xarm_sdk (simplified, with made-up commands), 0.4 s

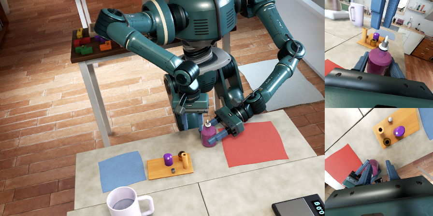R 479 -283 113, 1 1 -100, -54 -84 -1, 39. L 466 -232 38, 3 -97 -26, -100 -3 0, 54. Base. Camera 1345 -633 904, -77 23 -60, 37 92 -13
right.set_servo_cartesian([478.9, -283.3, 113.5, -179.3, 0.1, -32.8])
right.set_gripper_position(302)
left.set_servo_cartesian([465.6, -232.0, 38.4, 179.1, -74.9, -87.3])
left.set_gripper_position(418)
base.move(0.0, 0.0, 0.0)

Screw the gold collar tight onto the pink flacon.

right.set_servo_cartesian([492.1, -339.7, 69.5, -179.7, -0.1, -43.3])
left.set_servo_cartesian([465.6, -232.0, 38.3, 179.3, -74.9, -87.5])
left.set_gripper_position(341)
base.move(0.0, 0.3, 0.0)
